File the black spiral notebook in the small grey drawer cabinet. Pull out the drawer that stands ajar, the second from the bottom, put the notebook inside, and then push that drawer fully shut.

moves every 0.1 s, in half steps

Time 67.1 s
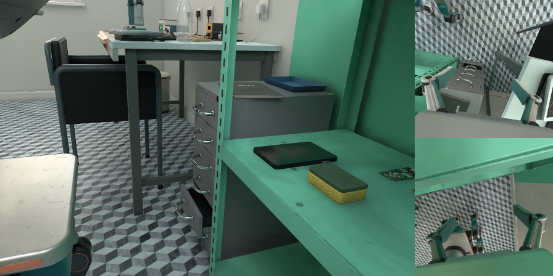C521 R539492297500600500534500406144e499424223 L444502499500600500466500594144e366414477

L500500500500500500483
L506518503500506498500e495526523
L513544510498516498460e493560553
L522578517499526494460e496584574
L529602522499534494460e503594579
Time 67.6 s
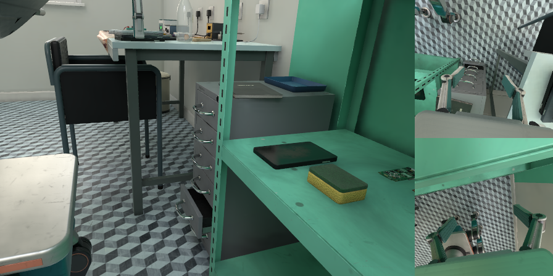C521 R539492297500600500534500406144e499424223 L446510501502600499475501597098e365422484

L534616519501540490471e508594574
L532624517503542490460e513592566
L532630515508544489470e512588556
L531632510510544487475e515580549
L529632506512544488500e518576543
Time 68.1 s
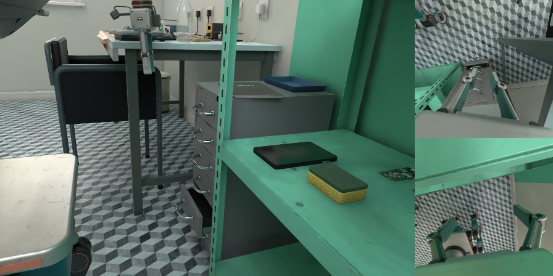C521 R540492297500600500534500406144e499424223 L453537505509600500506499600036e367442498

L528632502512542486500
L525632497514542486500
L523634493516542486500
L520632489518540484500
L516632484520540485500
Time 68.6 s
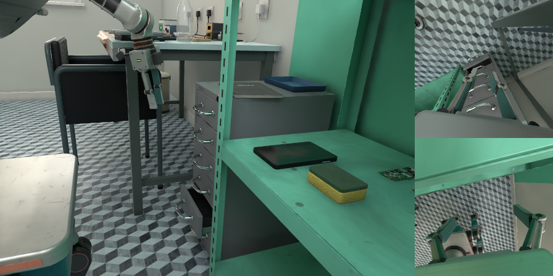C521 R539492297500600500534500406144e499424223 L458563504519598505533488594036e373455506

L515632480523538483500
L514632476525538483500
L514632474525536483500
L512630471525536483500
L511630467527536482500
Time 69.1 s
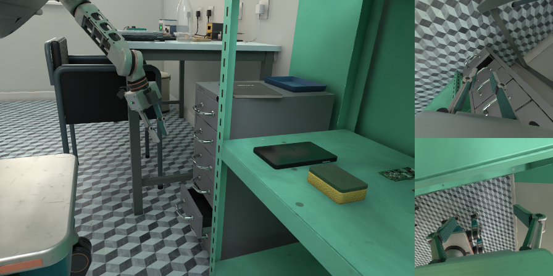C521 R539492297500600500534500406144e499423223 L462594499534593515556467576036e382472511

L509630465527534482500
L509628463529532480500
L509628463529532480500e542622490
L509628463529532480500
L511628463529530478500
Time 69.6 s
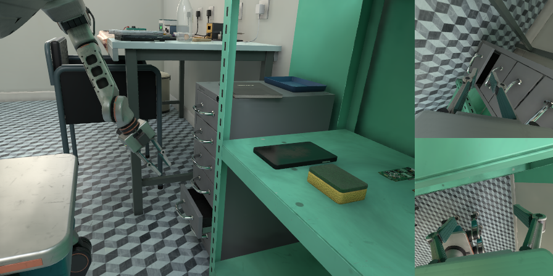C521 R539492297500600500534500406144e499424223 L464619491550584522565447554036e391498510

L511628463529528478500
L509628463530528476500
L512622469528526476500e526632431
L514616474525522477500
L524596485519516482500
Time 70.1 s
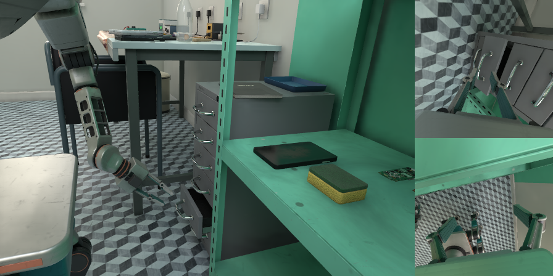C521 R539492297500600500534500406144e499424223 L467648484570567526562426526036e396526498

L536576499
L549560513
L554552520
L548544519
L538536515
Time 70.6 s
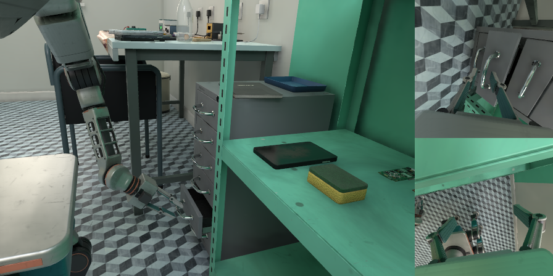C521 R539492297500600500534500406144e499424223 L476659486572564526560423522036e404539488

L527524512
L513514506
hold
hold
hold
L500500500500500500464
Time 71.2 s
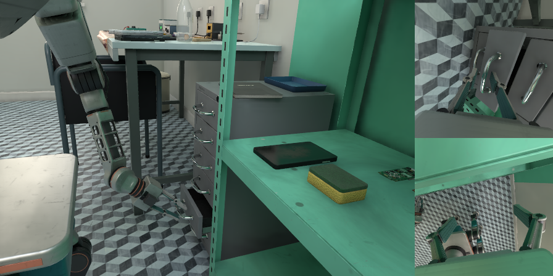C521 R539492297500600500534500406144e499424223 L479663487572564526560423523036e407541486

L498500500
L487500494
L471500488e490496503
L450500481e479496503
L431502474e469496502
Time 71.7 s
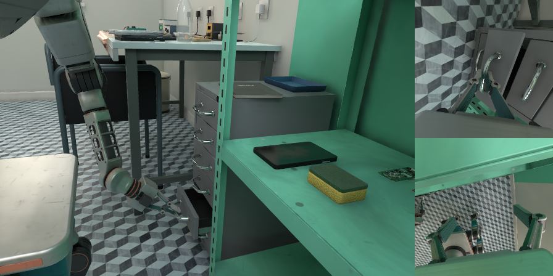C521 R539492297500600500534500406144e499424223 L476662486572564527560423522011e406541486

L414502468e458496498
L402502464
L394502461
L392502461
L390502460
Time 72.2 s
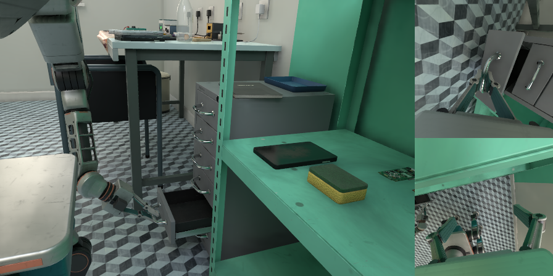C521 R539492297500600500534500406144e499424223 L455662478572564527560423522011e396541485

L390502460e456500486
L392502461
L396502461
L406502465
L416502468
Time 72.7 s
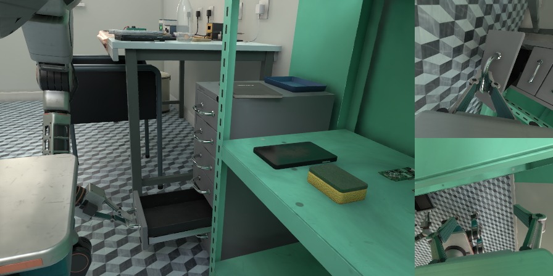C521 R539492297500600500534500406144e499423223 L434662471572564527560423522011e386541481

L435502475
L450502481
L469502488
hold
hold
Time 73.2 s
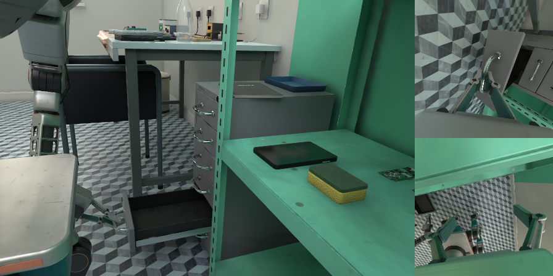C521 R539492297500600500534500406144e499423223 L426662468572564527560423522011e382541478

hold
L496502497500500502519
hold
hold
hold
L500498502
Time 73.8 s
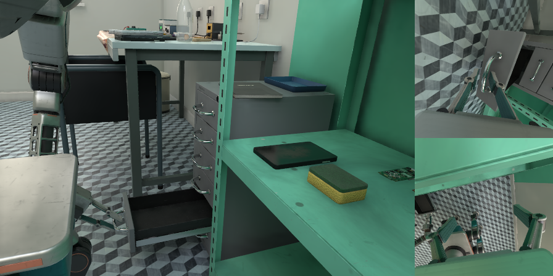C521 R539492297500600500534500406144e499423223 L425662467572564527560423522030e382541478

L488486496
L475470490500502500508
L468446485499502496500e478466527
L474426484501504492500e477460533
L504402488504504482500
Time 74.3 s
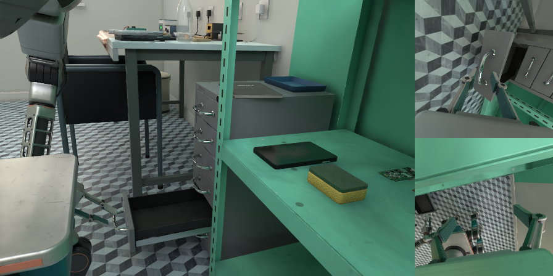C521 R539492297500600500534500406144e499424223 L421653465573563526559422521038e378536482

L531386492510504475500
L555372498515500468500
L563368501519496468500
L564368501521492469500e486472516
L566368501520488471500e492478513
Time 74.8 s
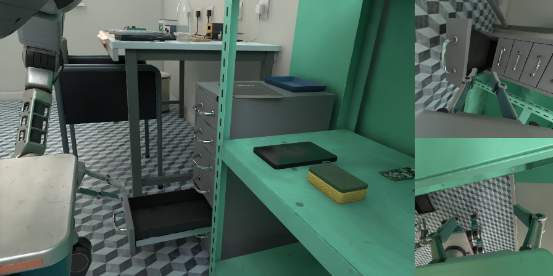C521 R539492297500600500534500406144e499424223 L432626465583544533542410513038e374527488

L568368502520488471500e494482511
L570370502520486473500e495484509
L572372504517488476500e499486510
L576374505517488478500e503488510
L580378505515488480500e508490513
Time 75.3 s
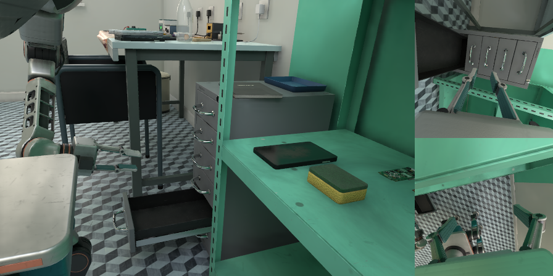C521 R539492297500600500534500406144e499424223 L447599465585525546526404504038e373523491

L584380504512488484500e514492514
L590384505510490487500
L594390505509492491520
L598396508
L602402506502498498540
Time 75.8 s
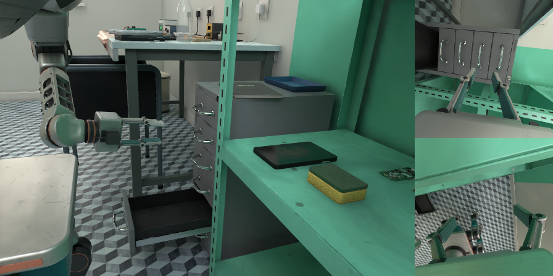C521 R539492297500600500534500406144e499424223 L466576466584516552519402499056e377521495

L610408505498500502535e544488528
L614416506493504507533
L620428509488506512500
L624438509483510518528
L628450508479514523500
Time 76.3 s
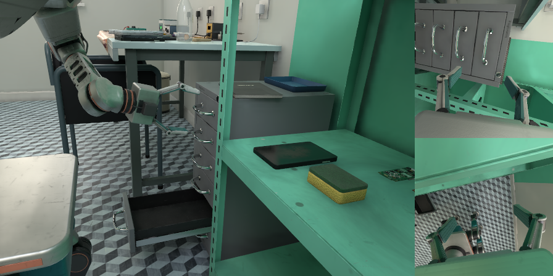C521 R539492297500600500534500406144e499423223 L491560468583527548527404506121e388518501

L624458505476518527518e567462540
L611470503476520527500
L591480503476518525506
L568490502481514522500
L550494503484510516500
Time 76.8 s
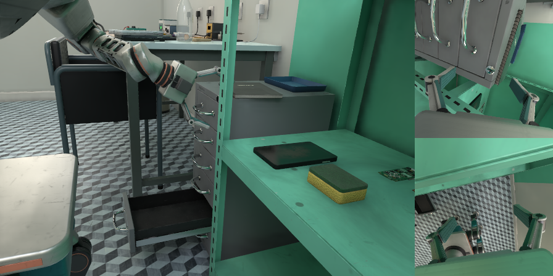C521 R539492297500600500534500406144e499424223 L511554469582547534544412515138e400511507

L530498502
L514498502495504503500
hold
hold
hold
